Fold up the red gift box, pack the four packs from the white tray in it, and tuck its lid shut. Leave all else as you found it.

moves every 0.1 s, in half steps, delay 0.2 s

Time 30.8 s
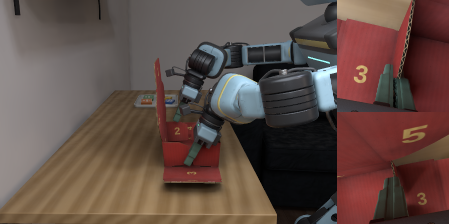C514 R505580544460592501501500600000e562533611 L513598488453588502503500600003e558536414

R525490607495500478500e547488576
R526512613496500474500e550492571
R525520615496500472500
R525522615496502470500
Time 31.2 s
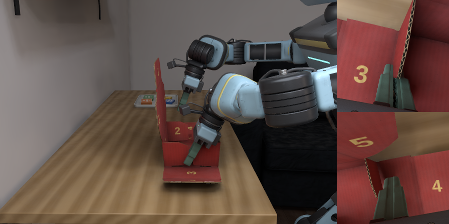C514 R510575559469595499501502600000e569530622 L513598489453588502504500600002e558536414

R525526615496502470500
R525532607496500472500
R519546580496500480500
R511564551497500488500
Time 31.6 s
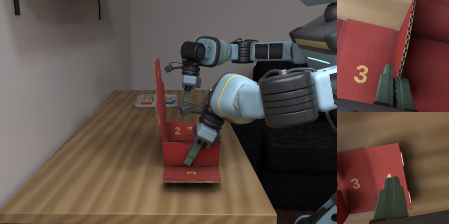C514 R515580583489599495503505600000e580531635 L513598489453588502504500600002e558536414

R505574523501500494500e507518503
R501572506
R500546500500500500500
hold
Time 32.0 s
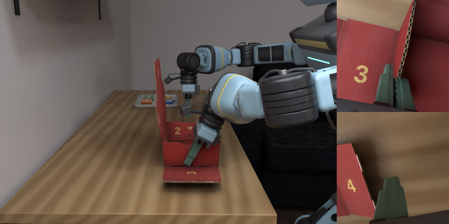C514 R519592596499600493503507600000e584535638 L513598489453588502504500600002e558536414

hold
hold
hold
hold
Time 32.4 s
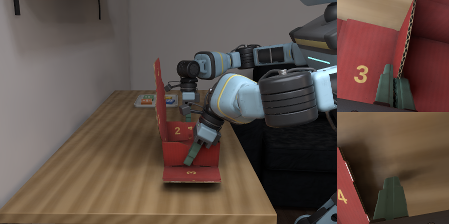C514 R519598596499600493503507600000e584537638 L513598489453588502504500600002e558536414

hold
R502498498
R502496498
R502498500
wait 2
R501502496500500500540
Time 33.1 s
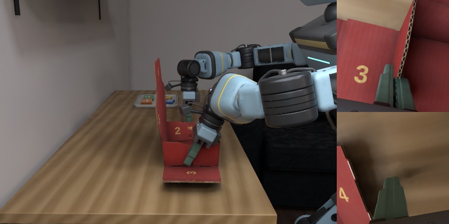C514 R519597596499600493503507600000e585537638 L513598489453588502504500600002e558536414

R502502491500502500540
R504502489500502500540
R505500487496502499536
R503490475480500500500
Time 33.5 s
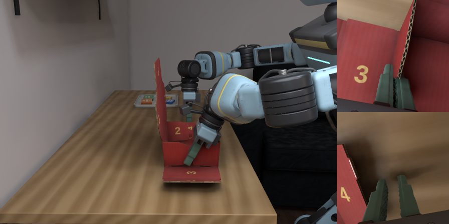C514 R519597595499600493504507600023e585537638 L513598489453588502504500600002e558536414

R500480461461500500500
R498478445453500500500
R498480435455500501500
R496472433467500501500
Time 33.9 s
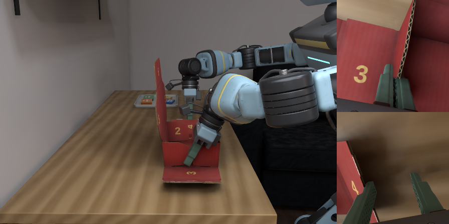C514 R520594589499597474504526597051e587538639 L513598488453588502504500600003e558536414

R497456437480500500500
R497448437494500501500e476484485
R497448437506500501500e466476477
R498452433518500500500e451472461
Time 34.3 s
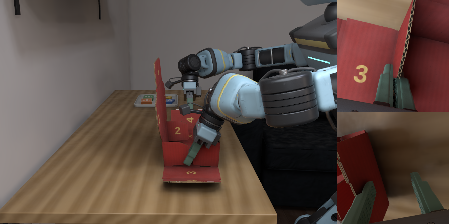C514 R519585574498589455504545589052e585539638 L513598488453588502504500600002e558536414

R497458429526500498500e440468448
R496466425533500499500
R496474425535500499500
R496492425535500499500
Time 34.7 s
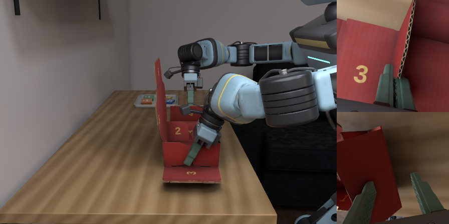C514 R519576561499595468504532595052e577534631 L513598488453588502504500600002e558535414

R497512429533500499500
R498536451527498500500
R497554476521500504500
R493558495514500519500e496512491
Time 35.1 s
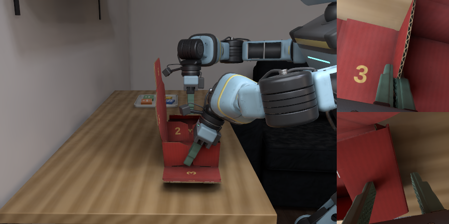C514 R518576545500600492505508600052e563529613 L513598488453588502504500600002e558536414

R488552501506500540500e510514520
R485544505500500549500e517516533
R486538509500500549500
R491524506500498531500
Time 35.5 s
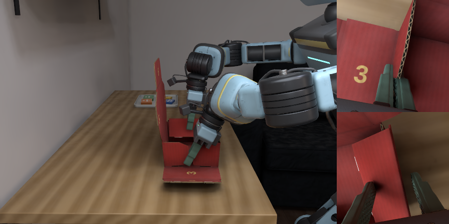C514 R516587543480598501505500600052e561531609 L513598488453588502504500600002e558536414

hold
hold
hold
R499506504501502504460
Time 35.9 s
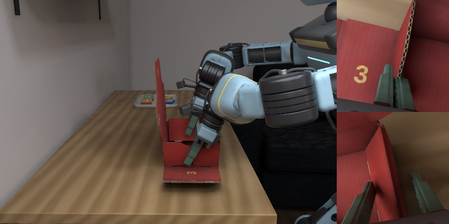C514 R515591544462593501504500600052e564534614 L513598489453588502504500600002e558536414

R497512505500500508460
R497514505500500510460
R496514509502500508500
R498518509
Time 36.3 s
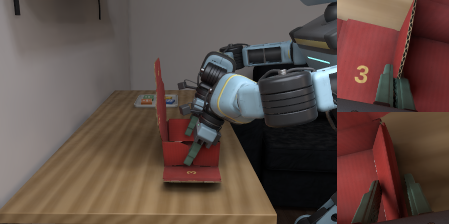C514 R515592544459591500504501600027e564535614 L513598489453588502503500600002e558536414

R498524500500500502500
R498532500
R500536498
R500534498500500498497
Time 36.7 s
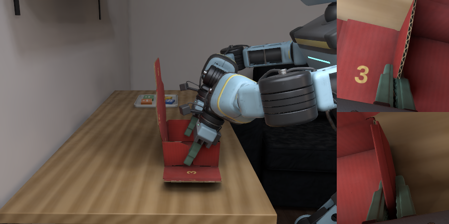C514 R514594546455589502504500600009e565536615 L513598489453588502503500600002e558536415

R502532498
R502536498
R502544498
R502544498
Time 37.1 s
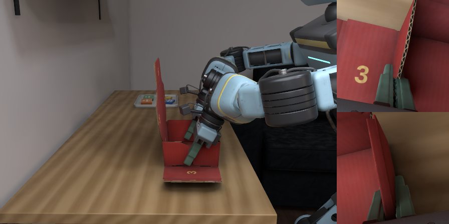C514 R514596546455589502504500600008e565538615 L513598489453588502503500600002e558536415

R502544498
hold
hold
R502546498
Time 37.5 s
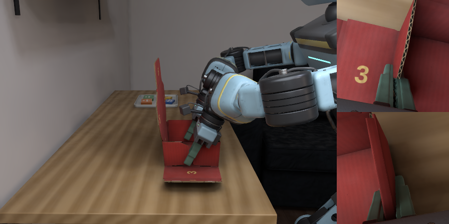C514 R514597546455589502504500600009e565538615 L513598489453588501503500600002e558536415

R502548498
hold
R502546498500500498500
hold
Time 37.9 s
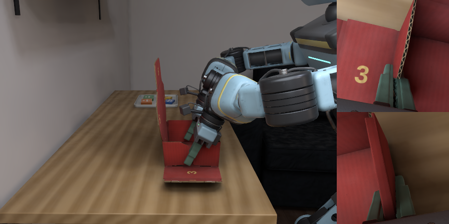C514 R514597546455589502504500600009e565538615 L513598489453588501503500600002e558536415

hold
R500534498 L508484498500500502540
R500524498e500504498 L518460498502502498540
R500516498 L526428496506504478540
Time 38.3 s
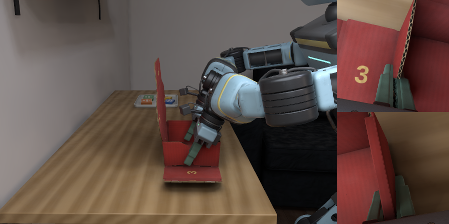C514 R514597545456590502504500600009e565539615 L513598489453588501503500600005e558536415

R500508498 L529412492510506459500e507444476
R500506498 L521422467509506457500
L511448436507504464500
L498480406502502473500
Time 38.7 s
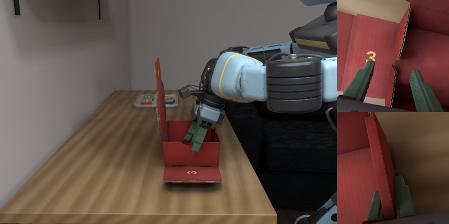C514 R514597545456590502504500600009e565538615 L519582487470595507505495600052e559528411

L491502391500500482500
L488512388499500486500e543500442
L486512386499500486500
L484512387497500486500
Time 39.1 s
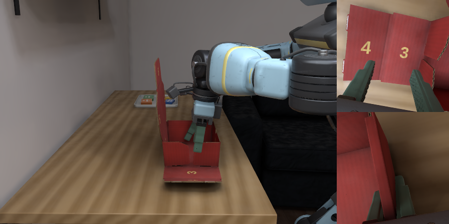C514 R514597545456590502504500600009e565538615 L519579467488599509505492600052e566526399

L487518392497500486500
L490538414498500490500
L493560438499498494500
L497576468499498496500e505524497
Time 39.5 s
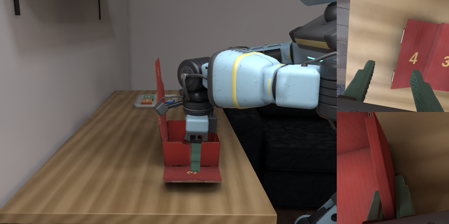C514 R514597545456590502504500600009e565538615 L516584441499600507505493600052e576527388

L498574490e500520502
L498548500
L500518500
hold
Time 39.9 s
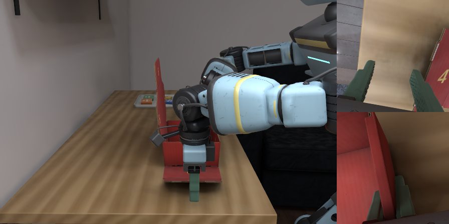C514 R514597545456590502504500600009e565538615 L515597437500600507504493600052e576531387

hold
L499502506
L503502512
L503502516500498500500
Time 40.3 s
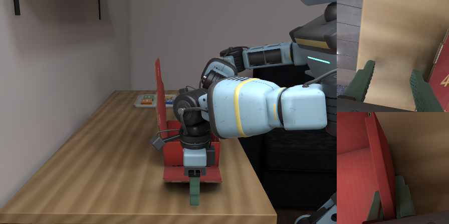C514 R514597545456590502504500600009e565538615 L515598437500600507504493600052e576532388

L504500518504498499500
L502490528520500500500
L503480540539500500500
L502478555547500498500
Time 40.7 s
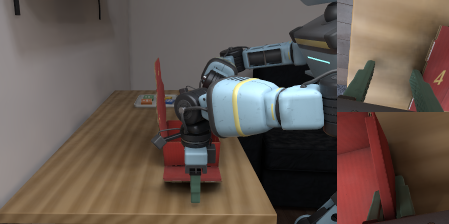C514 R514597545456590502504500600009e565538615 L516598441500600510503490600052e576532388

L502480565544500497500
L500472566533500499500
L501458563520500500500
L501448563e477480517
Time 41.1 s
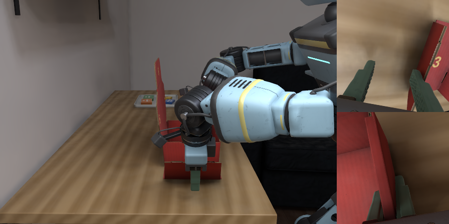C514 R514597545456590502504500600009e565538615 L516592452501592540502460592052e579535386

L502446565494502499500
L502452567482500500500
L501458571474500502500
L502466575467500501500
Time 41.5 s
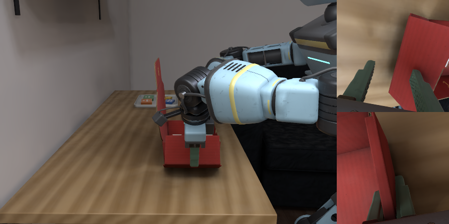C514 R514597545456590502504500600009e565538615 L517581465501591542503458591052e574532389

L502474577465500501500
L502492577465500501500
L501512571467502501500e450472601
L500536549471502500500e463490586
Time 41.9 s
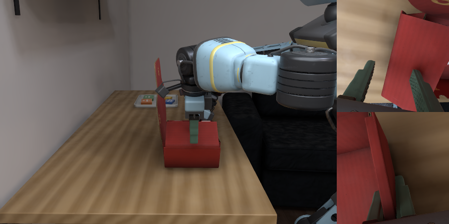C514 R514597545456590502504500600009e565538615 L517574481500598520502480598052e562525404

L499554523476500503500e480508551
L493562506486498519500e495516513
L485554499496500540500
L482544494501500551500
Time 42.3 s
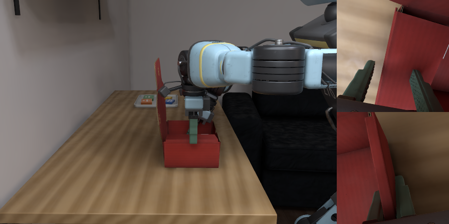C514 R514597545456590502504500600009e565538615 L517582491497600501503499600052e554523421

L486540491502500549500
L490524494500500531500
hold
hold
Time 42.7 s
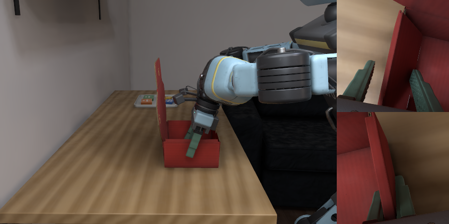C514 R514597545456590502504500600009e565538615 L514591490463593501503500600052e556527416

L500502498
L500504498500500500460
L497508497501500504460
L497510497499500506463
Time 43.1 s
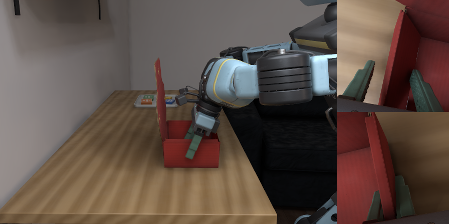C514 R514597545456590502504500600009e565538615 L514591490462593501503500600052e556527417

L496514491500500508500
L497516495500500508500
L498524500
L498530500
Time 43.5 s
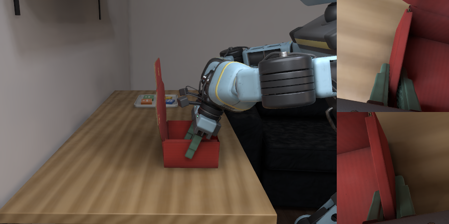C514 R514597545456590502504500600009e565538615 L514592489457590502503499600011e557528415

L500536500500500500500e498512509
L500536502500500500497
L500536502
L500536502
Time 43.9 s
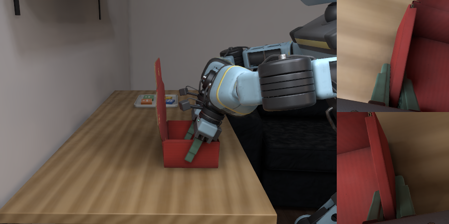C514 R514597545456590502504500600009e565538615 L513595489455589501503500600010e557529415

L500544502499500496500
L502548502
L502548502
hold
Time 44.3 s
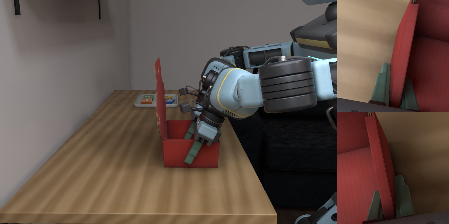C514 R514597545456590502504500600009e565538614 L513597489454589501503500600009e557530415

hold
hold
L500546502
L500548502
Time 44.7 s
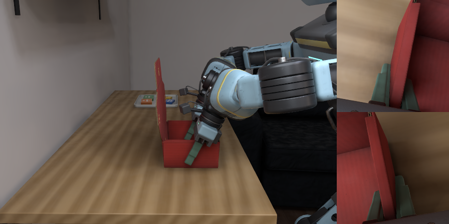C514 R514597545456590502505500600009e565538614 L513597489455589501503500600009e557530415

hold
hold
hold
R496504501500498500540 L500536502
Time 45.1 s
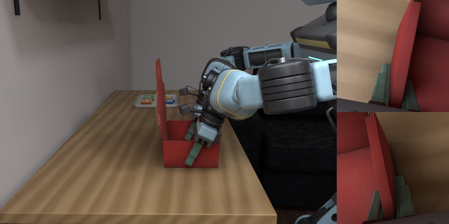C514 R514597545456590502505500600009e565538614 L514598489456590501503500600009e557530416

R494502501500498500540 L500526502
R492502502500498502540 L500516502
R494496501500498502540 L500508502
R506470501500498500540
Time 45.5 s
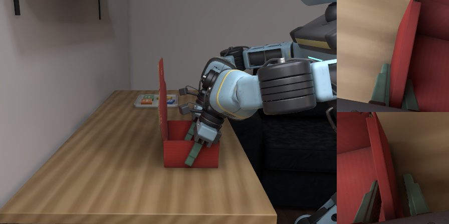C514 R514597545457590502504500600039e565538615 L514598489456590501503500600009e557531416

R520440500500498500540
R531424500500500500535e503458514
R533424503e503454512
R535424513500504498500
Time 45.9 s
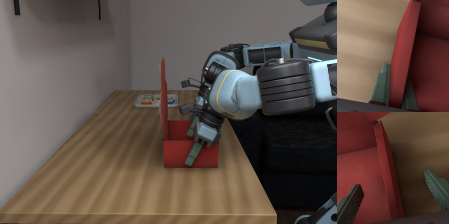C514 R517589545456590501503500600096e565535616 L514598489456590501503500600009e557531415

R539428528501508494500
R541430559499520486500
R544438589498534480500 L500506502
R536442609499550484500e550468561 L500500502
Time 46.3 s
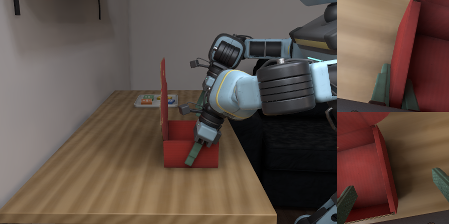C514 R527570552461592504510500599110e569524623 L514598489456590501503500600009e557531415

R522444614502562491500e545466548 L500494502
R507446609506572499500e536468535 L500488500
R498452603509580504500e525464523 L500484500
R490456598510582508500e525444513 L498482500
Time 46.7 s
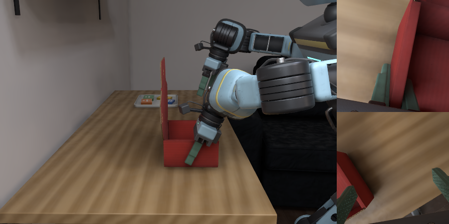C514 R532559572471594516545499590110e577519632 L514597489456590501503500600009e557530415

R489462592510576508500e524432505 L500488500
R494474559507546505500e517456504 L500492500
R498490521504516501500e504484499
Re500494498
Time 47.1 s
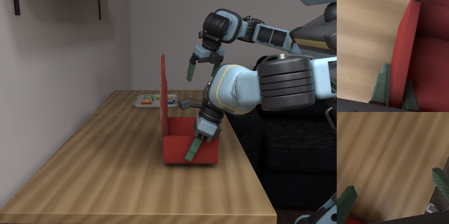C514 R531550591481592535585498552110e583508635 L514594489456590501503501600009e557529415

L500500500
hold
hold
hold
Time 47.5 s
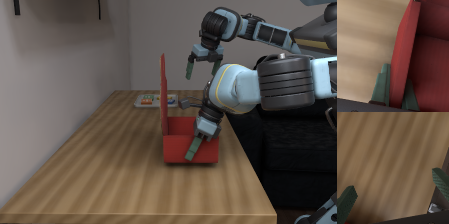C514 R531550592482591537587497550110e583505635 L513594489456590501503501600009e557528415

hold
B499498501
R500500500 B499495502
B499492503
B499490503
B498487504
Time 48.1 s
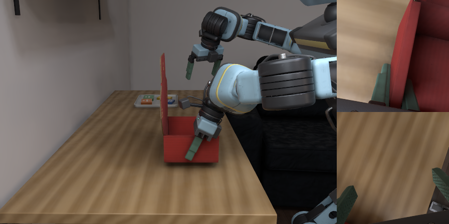C514 R531550593482591537586497550110e583505636 L514594489456590501503500600009e557528416

B498485505
B497483507
B497481507
B497478508
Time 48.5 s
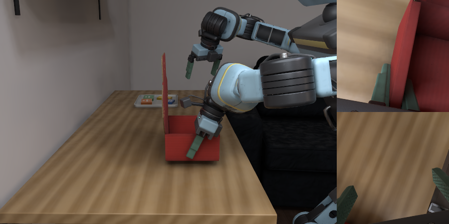C514 R531550597481591536586497551110e582505640 L515594493456590500501500600009e559528420

B497476509
B497474510
B496472510
B496470511
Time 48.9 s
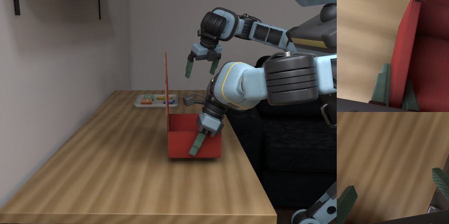C514 R530550603480591536584497553110e581505648 L517594499456590499499500600009e563528427

B496468511
B496467512
B495466512
B495464513
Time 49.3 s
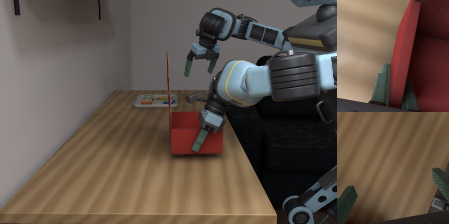C514 R529550611479591535583497556110e578505658 L519594507456590498496500600009e568528437

B495463514
B495462514
B495462514
B495461514
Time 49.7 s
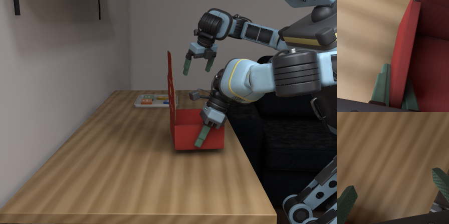C514 R528550622478591534580497559110e575505670 L522594517456590496492500600009e573528449

B495460515
B495459515
B495459515
B494460514
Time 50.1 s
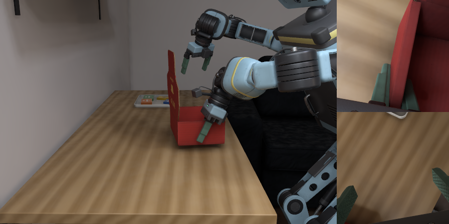C514 R525550633476591533578497563110e571505684 L524594528456590494488500599009e578528462

B494460514
B495460515
B495460515
B495461514
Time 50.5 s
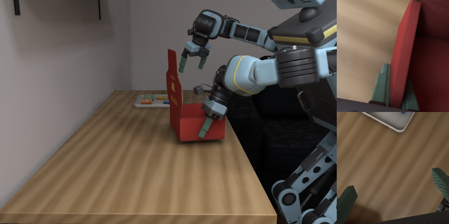C514 R523550646475591532575497566110e564505701 L526594542457590492483500598009e584528480

B495462514
B495463514
B495464513
B495465512
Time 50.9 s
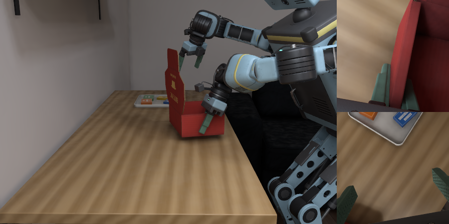C514 R520550656473591531572497569110e560505710 L527594552457590490479501598009e587528490

B496466512
B496468512
B496469511
B496471510
